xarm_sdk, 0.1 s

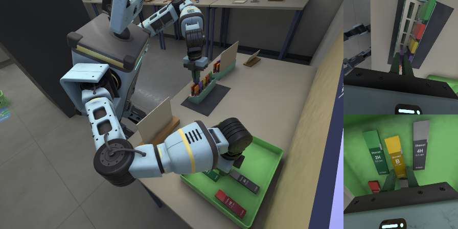R 548 -433 17, -1 0 -100, 51 86 -1, 28. L 445 3 104, 3 -6 -100, 86 -51 6, 8. Base. Camera 459 -692 582, -18 67 -72, 98 11 -13
right.set_servo_cartesian([548.1, -432.7, 16.7, -179.7, -0.3, 149.0])
right.set_gripper_position(218)
left.set_servo_cartesian([444.5, 3.3, 104.1, 176.5, 2.2, 59.1])
left.set_gripper_position(63)
base.move(0.0, 0.0, 0.0)

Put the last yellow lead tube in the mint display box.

right.set_servo_cartesian([548.1, -432.6, 15.8, -179.7, -0.3, 149.0])
right.set_gripper_position(168)
left.set_servo_cartesian([446.5, -2.0, 93.1, 179.0, -0.3, 59.1])
left.set_gripper_position(43)
